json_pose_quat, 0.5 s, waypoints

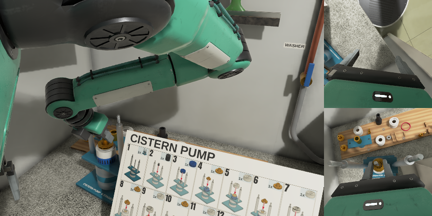R 464 -282 971, 37 -44 -82, -76 -65 0, 29. L 347 3 942, 0 0 -100, 0 100 0, 110. Base. Camera -203 -198 1402, 83 -32 -46, -36 -93 0
{"right": {"position": [0.464, -0.282, 0.971], "rotation": [0.127, 0.866, -0.397, 0.274], "gripper": 0.029}, "left": {"position": [0.347, 0.003, 0.942], "rotation": [0.001, 0.000, -1.000, -0.001], "gripper": 0.110}, "base": [0.000, 0.000, 0.000]}

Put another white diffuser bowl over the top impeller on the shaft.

{"right": {"position": [0.469, -0.286, 1.038]}}
